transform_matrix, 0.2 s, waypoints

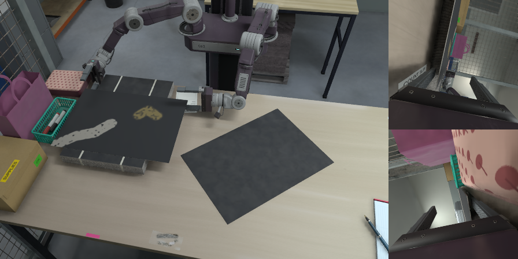R 518 -607 847, 100 6 0, 0 -1 -100, 100. L 518 -146 846, 10 -99 0, 1 0 100, 100. Camera 1551 171 1891, -63 -16 -76, -20 98 -4
right matrix: 0.056 -0.002 0.998 0.518 -0.998 -0.006 0.056 -0.607 0.006 -1.000 -0.002 0.847; gripper: 0.100
left matrix: 0.995 0.005 0.100 0.518 0.100 0.004 -0.995 -0.146 -0.005 1.000 0.003 0.846; gripper: 0.100

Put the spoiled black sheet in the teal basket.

right matrix: 0.056 -0.002 0.998 0.517 -0.998 -0.006 0.056 -0.607 0.006 -1.000 -0.002 0.848; gripper: 0.060
left matrix: 0.995 0.005 0.100 0.518 0.100 0.004 -0.995 -0.145 -0.005 1.000 0.004 0.846; gripper: 0.060
